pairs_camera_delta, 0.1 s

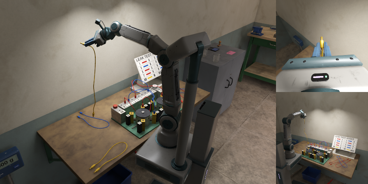R -311 -294 1352, -88 29 38, 6 -73 69, 12. Base. Camera 1094, 1 -86 -52

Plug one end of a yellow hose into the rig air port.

position x=+0 y=+0 z=+0 grip=-12 | base forward=+0 left=+0 turn_left=+0.0
